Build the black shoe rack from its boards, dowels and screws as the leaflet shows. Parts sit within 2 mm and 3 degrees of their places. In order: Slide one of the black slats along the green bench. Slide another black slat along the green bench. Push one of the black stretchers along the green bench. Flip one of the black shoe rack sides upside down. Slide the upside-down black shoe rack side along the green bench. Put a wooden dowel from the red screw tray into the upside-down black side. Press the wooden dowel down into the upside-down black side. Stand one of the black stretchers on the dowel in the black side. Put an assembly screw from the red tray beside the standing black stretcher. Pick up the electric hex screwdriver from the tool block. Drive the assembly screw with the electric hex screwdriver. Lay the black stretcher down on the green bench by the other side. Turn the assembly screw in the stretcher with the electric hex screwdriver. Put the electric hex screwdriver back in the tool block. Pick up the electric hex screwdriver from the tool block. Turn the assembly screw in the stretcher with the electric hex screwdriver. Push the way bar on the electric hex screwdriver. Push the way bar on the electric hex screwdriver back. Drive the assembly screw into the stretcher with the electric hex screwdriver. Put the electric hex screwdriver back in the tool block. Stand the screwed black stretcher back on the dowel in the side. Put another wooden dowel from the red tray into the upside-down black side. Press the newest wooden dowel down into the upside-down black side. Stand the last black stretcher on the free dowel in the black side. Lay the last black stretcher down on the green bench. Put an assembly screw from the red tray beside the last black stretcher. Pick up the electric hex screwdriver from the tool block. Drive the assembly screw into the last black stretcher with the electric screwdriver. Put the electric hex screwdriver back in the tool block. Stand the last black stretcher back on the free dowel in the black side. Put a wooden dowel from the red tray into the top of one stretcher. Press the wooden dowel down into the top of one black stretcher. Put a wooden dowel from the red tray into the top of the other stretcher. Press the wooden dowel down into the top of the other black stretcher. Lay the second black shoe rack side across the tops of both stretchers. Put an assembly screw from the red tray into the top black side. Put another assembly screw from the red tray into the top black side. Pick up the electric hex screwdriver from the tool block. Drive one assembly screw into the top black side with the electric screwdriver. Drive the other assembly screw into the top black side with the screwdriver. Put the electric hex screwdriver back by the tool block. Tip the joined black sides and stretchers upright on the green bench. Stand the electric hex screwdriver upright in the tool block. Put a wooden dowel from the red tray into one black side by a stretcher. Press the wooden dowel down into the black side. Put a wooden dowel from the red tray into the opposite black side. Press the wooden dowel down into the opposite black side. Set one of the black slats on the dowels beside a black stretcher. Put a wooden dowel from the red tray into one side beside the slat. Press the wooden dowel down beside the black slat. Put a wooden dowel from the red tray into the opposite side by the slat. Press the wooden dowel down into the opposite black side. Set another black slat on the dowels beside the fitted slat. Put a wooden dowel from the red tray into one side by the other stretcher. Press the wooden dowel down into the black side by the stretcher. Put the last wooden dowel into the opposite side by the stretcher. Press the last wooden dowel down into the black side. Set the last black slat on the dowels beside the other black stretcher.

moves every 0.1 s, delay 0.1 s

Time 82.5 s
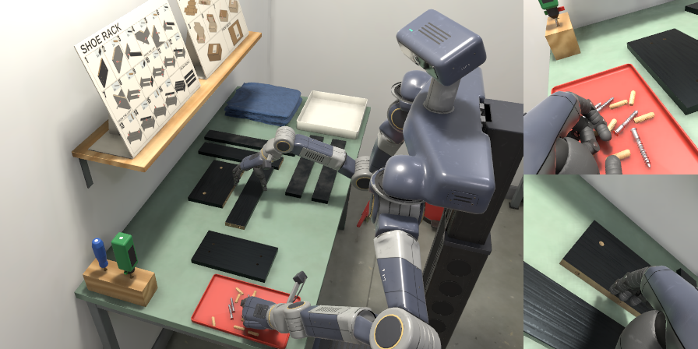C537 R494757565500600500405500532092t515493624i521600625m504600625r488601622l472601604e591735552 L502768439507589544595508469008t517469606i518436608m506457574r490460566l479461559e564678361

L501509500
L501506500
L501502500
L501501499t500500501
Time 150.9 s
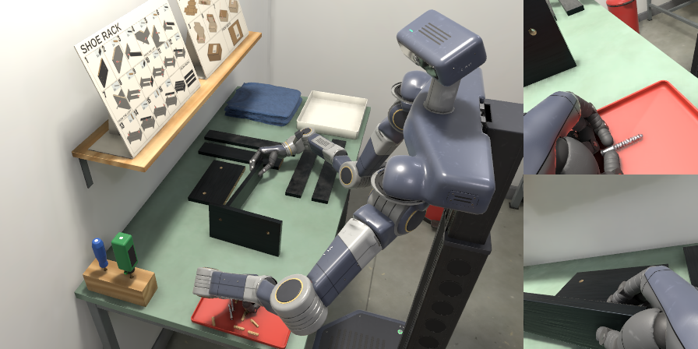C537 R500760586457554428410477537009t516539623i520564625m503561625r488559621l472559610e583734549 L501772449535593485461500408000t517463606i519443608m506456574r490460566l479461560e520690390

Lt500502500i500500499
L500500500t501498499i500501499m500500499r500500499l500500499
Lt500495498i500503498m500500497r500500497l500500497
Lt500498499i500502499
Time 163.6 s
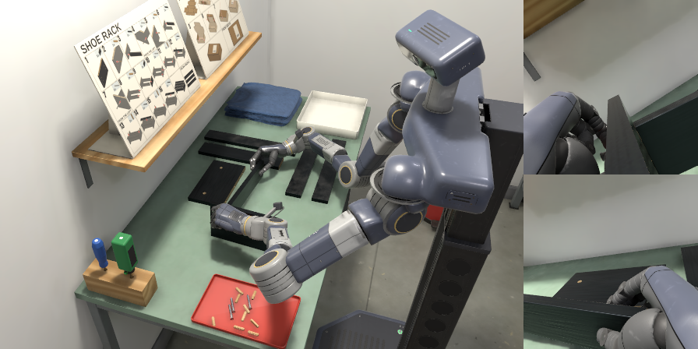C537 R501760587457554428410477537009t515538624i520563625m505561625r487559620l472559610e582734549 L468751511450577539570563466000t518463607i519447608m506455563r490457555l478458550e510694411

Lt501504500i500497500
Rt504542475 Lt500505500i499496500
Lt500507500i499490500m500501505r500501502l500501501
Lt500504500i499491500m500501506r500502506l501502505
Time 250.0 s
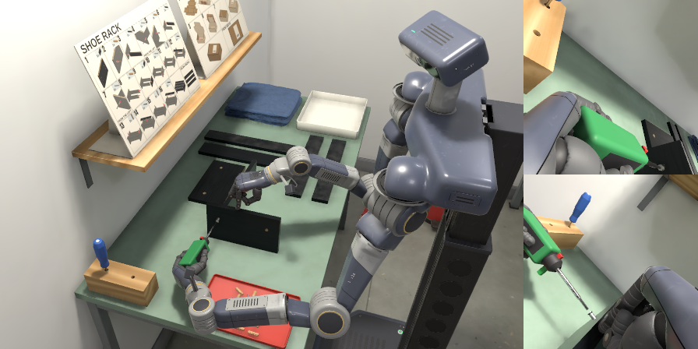C537 R485736513462592495408462491000t521544580i517546624m506544575r490540566l478539560e593739533 L456747474531510594592474472035t519477624i520427625m504428625r487433622l472431609e541728412

hold
Ri499504501
Ri499506502
hold
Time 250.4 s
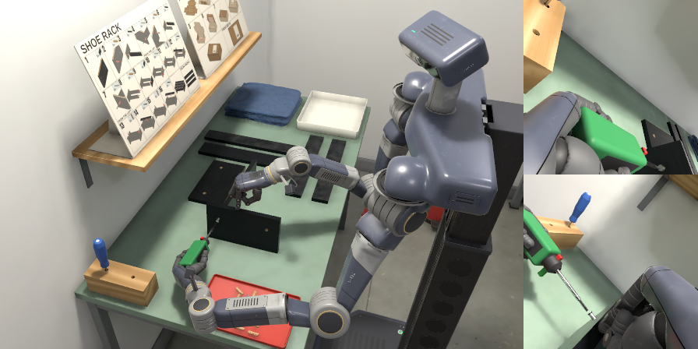C537 R485736513462592495408462491000t521544580i517546624m506544575r490540566l478539560e593739533 L456747474531510594592474472035t516477624i520427625m504427625r487433622l472431609e541728412

L498501501
L496502501
hold
hold
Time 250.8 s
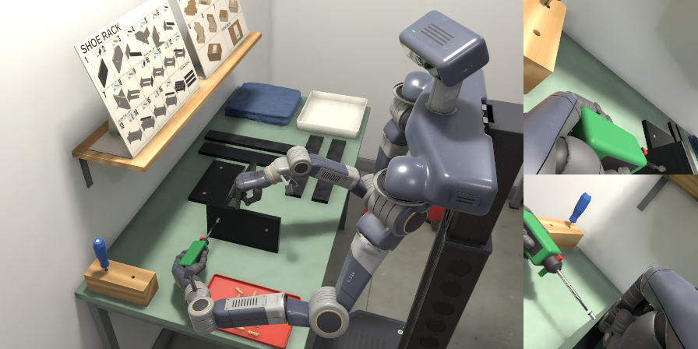C537 R485736513462592495408462491000t521544580i517547624m506544575r490540566l478539560e593739533 L456747474532510594592474472035t515477624i520427625m504427625r487433622l472431609e541728412

hold
Ri499506502 L499501502
L499501503
L500501504
L500501504
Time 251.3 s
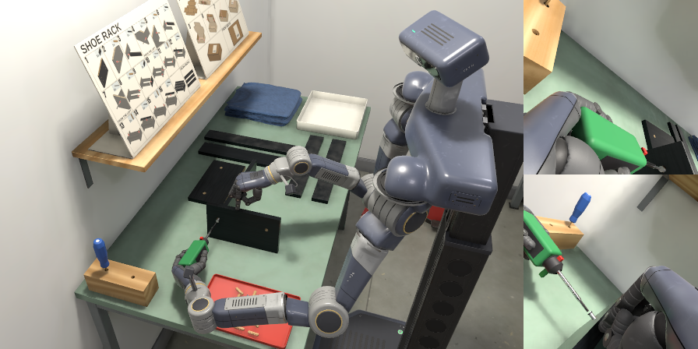C537 R485736513462592495408462491000t521544580i517547624m506544575r490540566l478539560e593739533 L456747475532510594592474472035t515477624i520427625m504427625r487433622l472431609e540728412

L499501503
hold
L499501503
hold
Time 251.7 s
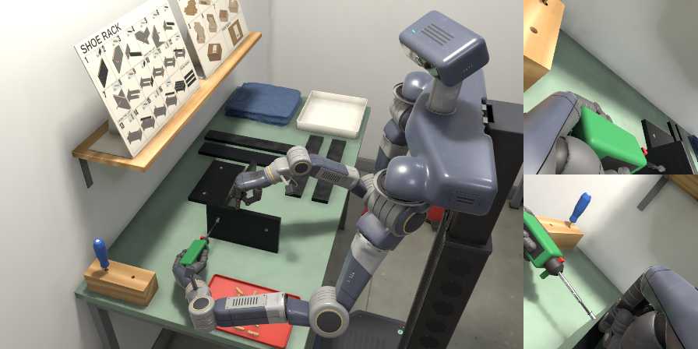C537 R485736513462592495408462491000t521544580i517547624m506544575r490540566l478539560e593739533 L456747476532510594592474472035t515477624i520427625m504427625r487433622l472431609e541728413

L499501504
Ri499507502
L500501505
hold
L500501505
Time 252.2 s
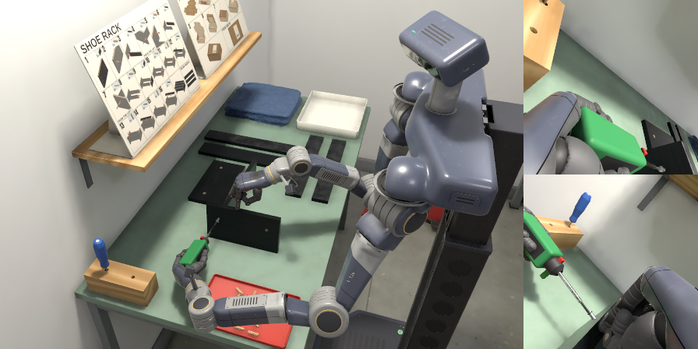C537 R485736513462592495408462491000t521544580i517547624m506544575r490540566l478539560e593739533 L456747476531510594592474472035t515477624i520427625m504427625r487433622l472431609e541728413

L500501506
L501501506e501500498
L501502507
hold
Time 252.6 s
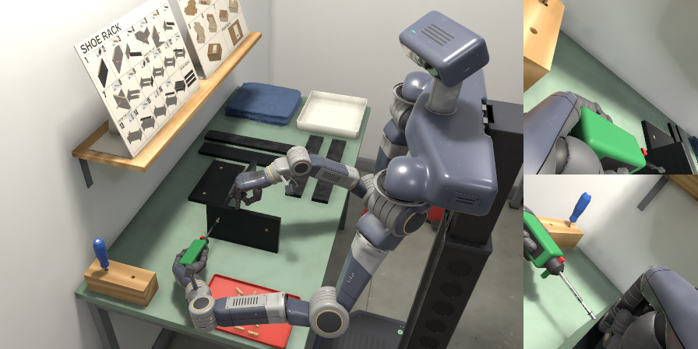C537 R485736513462592495408462491000t521544580i517547624m506544575r490540566l478539560e593739533 L456747476531510595593474472035t514477624i520427625m504426625r487433622l472431609e541728412

L502502508
hold
L503502509
Ri498508502
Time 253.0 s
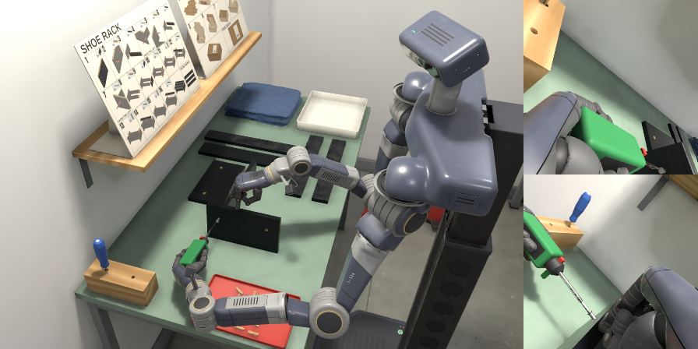C537 R485736513462592496408462491000t521544580i517547624m506544575r490540566l478539560e593739533 L456747476530510595593474473035t514477624i520427625m504426625r487433622l472431609e541728412

hold
L502501508
Ri498509502 L501501506t508454478
L500501503500501500500
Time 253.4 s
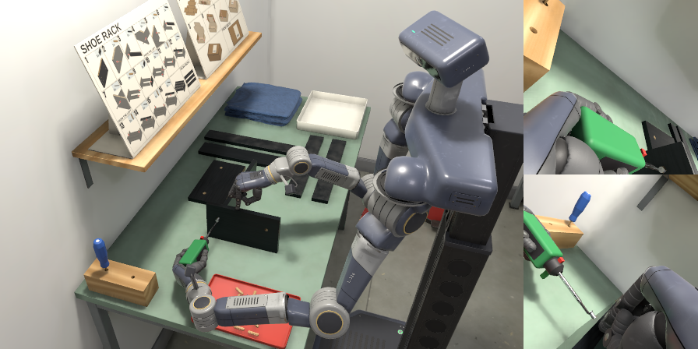C537 R485736513462592496408462491000t521544580i517548624m506544575r490540566l478539560e593739533 L456747476531510595593474473035t513477624i520427625m504426625r487433622l472431609e541728412

Ri498508502 L500501501
hold
hold
hold
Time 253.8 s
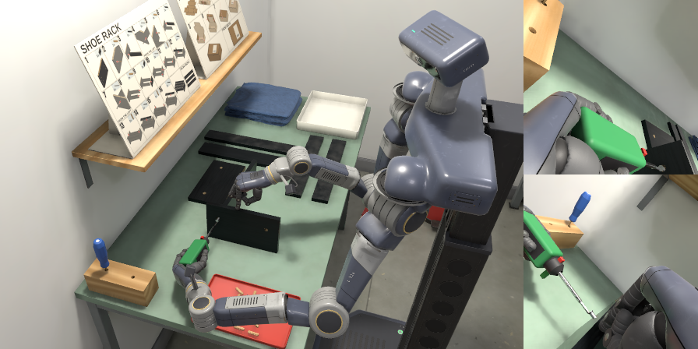C537 R485736513462592495408462491000t521544580i517548624m506544575r490540566l478539560e593739533 L456747476531510594593475472035t514477624i520427625m504426625r487433622l472431609e541728412

L498500500
L497500498
L496500498
Ri498508502
hold
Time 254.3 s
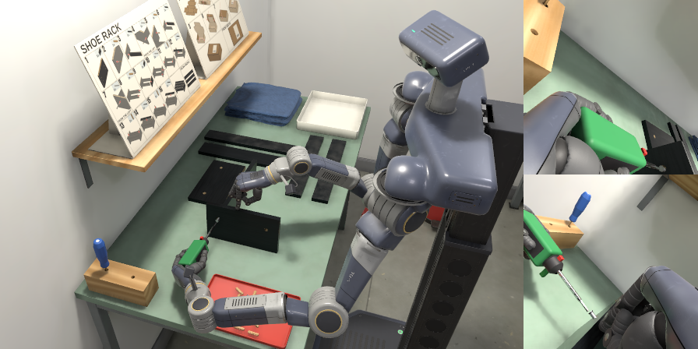C537 R485736513462592495408462491000t521544580i517548624m506544575r490540566l478539560e593739533 L456747475531510594593475472035t515477624i520427625m504426625r487433622l472431609e540728412

hold
Ri498509502
hold
L498501500
hold
L498501500
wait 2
Ri498510502 L499500501
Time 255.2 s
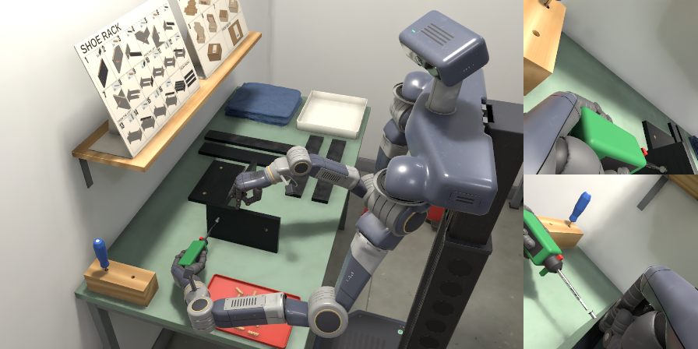C537 R485736513462592495408462491000t521544580i517548624m506544575r490540566l478539560e593739533 L455747475531510594593475472035t515477624i520427625m504426625r487433622l472431609e540728412

Ri498511502 L500499501
L500499502
Ri498512502 L499500503
L499501503
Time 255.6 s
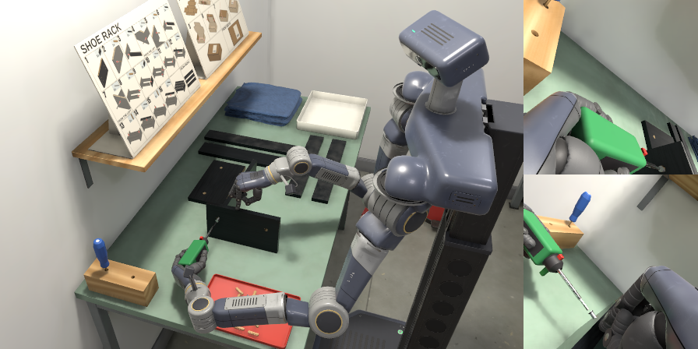C537 R485736513462592495408462491000t521544580i517548625m506544575r490540566l478539560e593739533 L456747475531510594593474472035t515477624i520427625m504426625r487433622l472431609e541728412

Ri498512502 L499501503
Ri498513502
hold
Ri498512502
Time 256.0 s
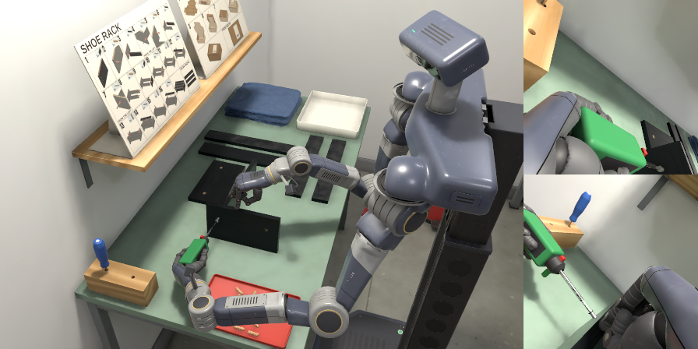C537 R485736513462592495408462491000t521544580i517550625m506544575r490540566l478539560e594739533 L456747476531510594593475472035t515477624i520427625m504426625r487433622l472431609e541728412

Ri498511502
hold
L499501501
L499501502
Ri499508501 L499501503
Ri499507501 L500501504
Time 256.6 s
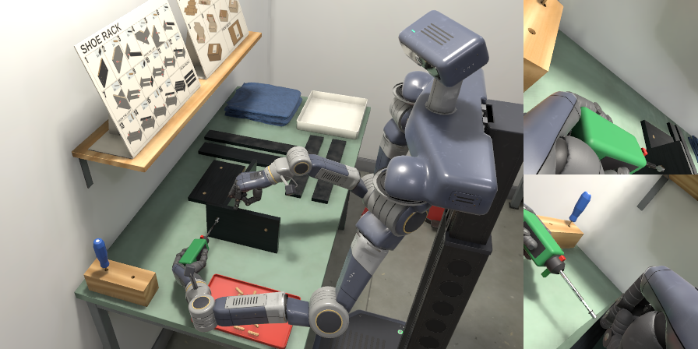C537 R485736513462592496408461491000t521544580i516553626m506544575r490540566l478539560e594739533 L456747476531510594593475472035t515477624i520427625m504426625r487433622l472431609e541728412

L500501504t508454478i500532488
Ri499506501 L500501505
L500501506
Ri499505501 L501501507
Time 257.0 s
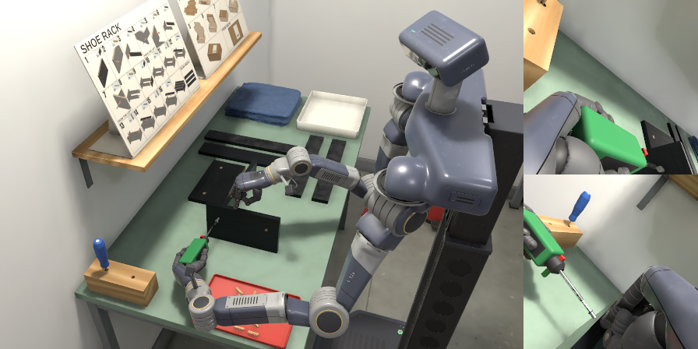C537 R485736514462592496408461491000t521544580i516553626m506544575r490540566l478539560e594739533 L456747476531510595593475472035t515477624i523427625m505426625r487433622l472431609e541728412

hold
L501501507
Ri499504500 L502501507
Lt517455479i495532488m499523492
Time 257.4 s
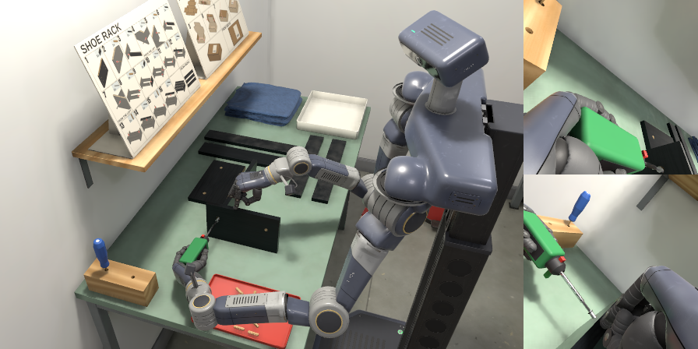C537 R485736514462592496408461491000t521544580i516553626m506544575r490540566l478539560e594739533 L456747477531510595593475472035t509476623i525428625m507424626r487433622l472431609e541728413

L503503507
Ri499504500 L503503508
Lt517454478i502530489
Ri499503500 L503502509
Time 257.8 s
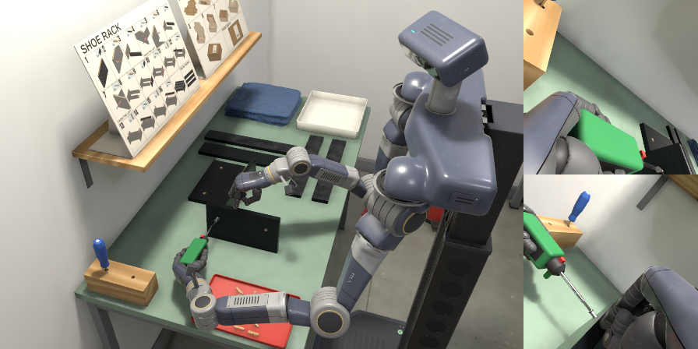C537 R485736514462592496408461491000t521544580i517552626m506544575r490540566l478539560e594739533 L456747477530510595593476473035t510476623i517427625m505425625r487433622l472431609e542729413

hold
L504502510t517454477i499531488
hold
Ri500503500 L505502511
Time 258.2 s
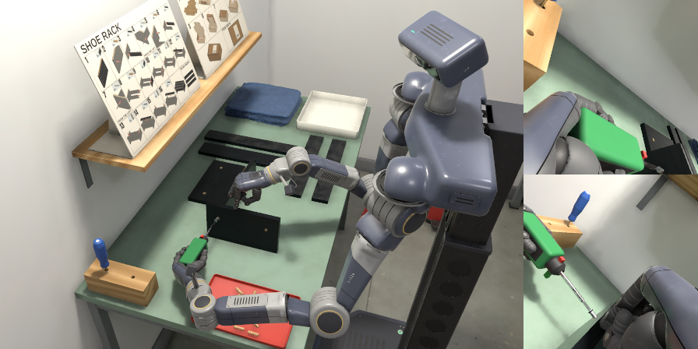C537 R485736514462592496408461491000t521544580i517551625m506544575r490540566l478539560e594739533 L456747477530510595593476473035t510476623i522428625m507425625r487433622l472431609e542729413

hold
hold
hold
Lt518453476i498531488m498522492
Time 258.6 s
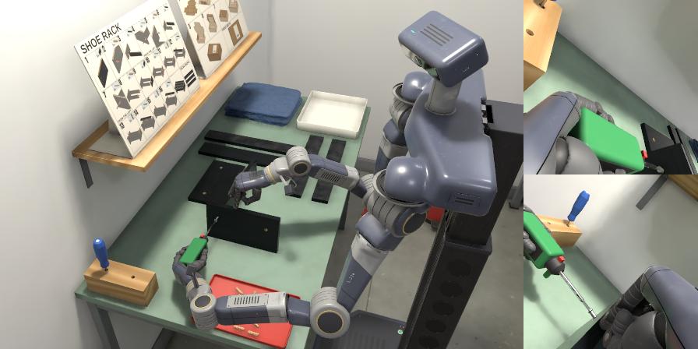C537 R485736514462592496408461491000t521544580i517551625m506544575r490540566l478539560e594739533 L456747477529510595593476474035t511476623i522428625m507425625r487433622l472431609e542729413

L504501508
L503501506
L502501504
L502500503
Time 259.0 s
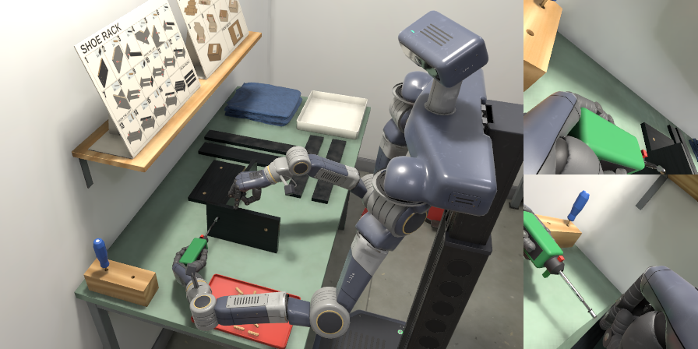C537 R485736514462592496408461491000t521544580i517551625m506544575r490540566l478539560e594739533 L456747477530511595593476473035t512476624i522427625m506425625r487433622l472431609e542729413

L501500502
L501500503
Ri500502500
hold
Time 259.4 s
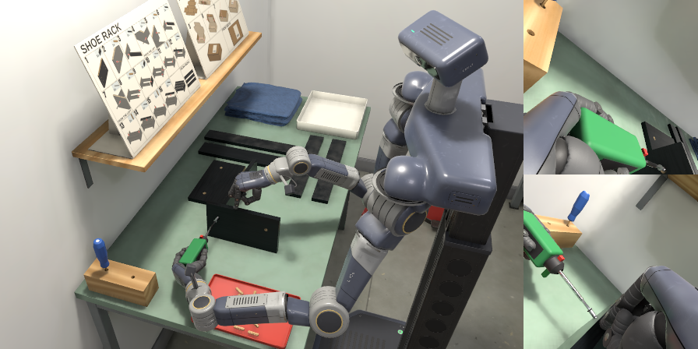C537 R485736514461592496408461491000t521544580i517551625m506544575r490540566l478539560e594739533 L456747476530511595593476473036t514477624i521427625m505425625r487433622l472431609e541729413

hold
hold
hold
Ri500502500
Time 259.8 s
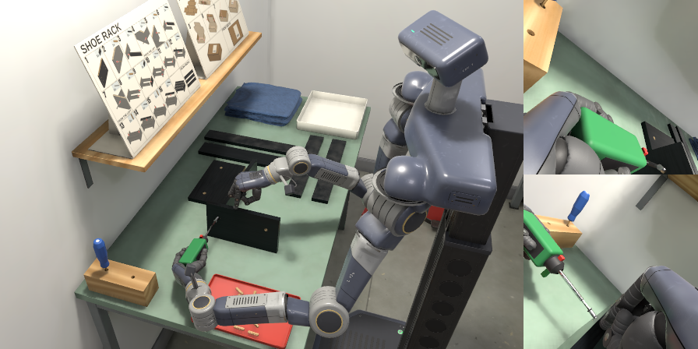C537 R485736514461592496408461491000t521544580i517551625m506544575r490540566l478539560e594739533 L456747476531511595593476473035t516477624i521427625m505426625r487433622l472431609e541729413

hold
Ri500502500
Ri500502500
Ri500502500 L501500503501501502500
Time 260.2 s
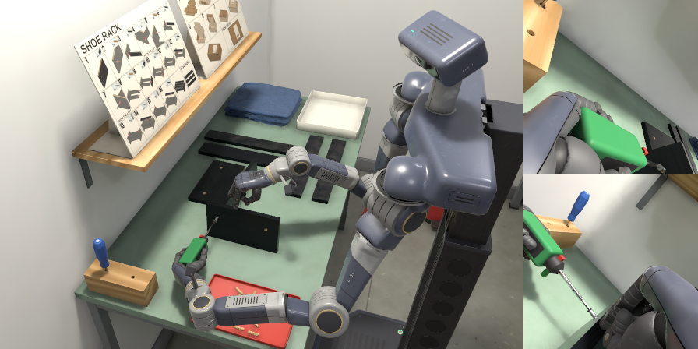C537 R484736514461592496408461491000t521544580i517551625m506544575r490540566l478539560e594739533 L456747476531511595593476473035t516477624i521427625m505426625r487433622l472431609e541729413

Ri500502500 L501500502503501506500
Ri500502500 L501501502503502508500
L500501502503502508500t511452476m500519493
L500500502502501505500
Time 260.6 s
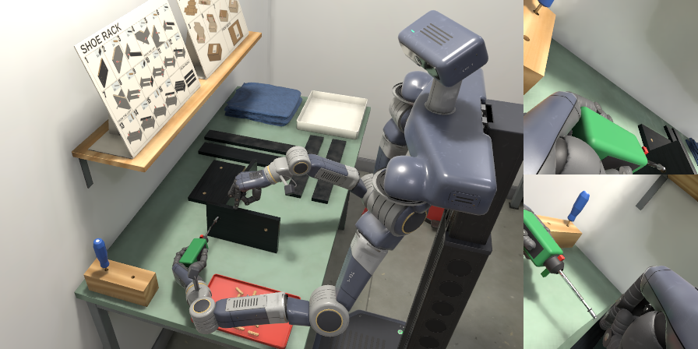C537 R485736514461592496408461491000t521544580i517551625m506544575r490540566l478539560e594739533 L456747476531511595595485471035t518477624i521427625m505427625r487433622l472431609e541729414

hold
hold
L500500501503501505500
L500501501505502510500t509452476
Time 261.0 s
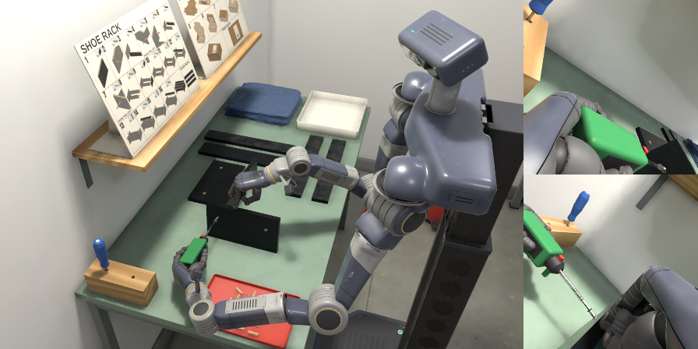C537 R484736514461592496408461491000t521544580i517551625m506544575r490540566l478539560e594739533 L456747476530511595595491470035t519477624i521427625m505427625r487433622l472431609e541729415

Ri500501500 L499501501503501507500
Lt505453477m500517494
L500499499
L499499497
